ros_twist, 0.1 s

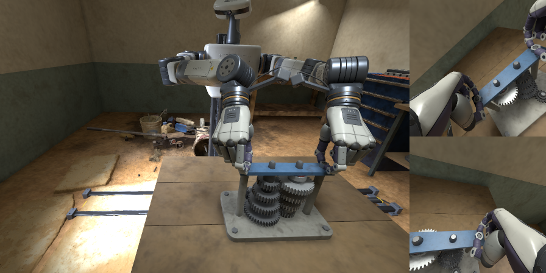R 802 -88 154, 15 28 -95, 88 -47 0, 6, tips 16 31 107, 18 61 109, 7 44 63, -10 42 57, -22 41 52. L 801 88 155, -1 -7 -100, -98 18 0, 7, tips 18 -31 107, 19 -61 108, 7 -45 62, -9 -42 56, -22 -42 51. Base. Camera 1124 -206 386, -90 6 -43, 5 100 3

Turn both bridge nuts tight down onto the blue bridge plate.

right_twist: {linear: {x: 0.000, y: 0.000, z: 0.000}, angular: {x: -0.05, y: 0.03, z: 0.29}}
right_gripper: {position: 0.015}
right_thumb: {thumb_x: 0.002, thumb_y: -0.018, thumb_z: 0.000}
right_index: {index_x: -0.002, index_y: 0.027, index_z: -0.005}
right_middle: {middle_x: 0.000, middle_y: -0.006, middle_z: 0.032}
right_ring: {ring_x: 0.000, ring_y: -0.004, ring_z: 0.019}
right_little: {little_x: -0.006, little_y: -0.006, little_z: 0.017}
left_twist: {linear: {x: -0.001, y: 0.000, z: -0.004}, angular: {x: -0.07, y: 0.02, z: 0.10}}
left_gripper: {position: 0.015}
left_thumb: {thumb_x: -0.005, thumb_y: 0.013, thumb_z: 0.001}
left_index: {index_x: -0.005, index_y: -0.019, index_z: 0.001}
left_middle: {middle_x: 0.000, middle_y: 0.005, middle_z: 0.031}
left_ring: {ring_x: 0.002, ring_y: 0.008, ring_z: 0.019}
left_little: {little_x: -0.006, little_y: -0.008, little_z: 0.013}
cmd_vel: {linear: {x: 0.000, y: 0.000}, angular: {z: 0.00}}
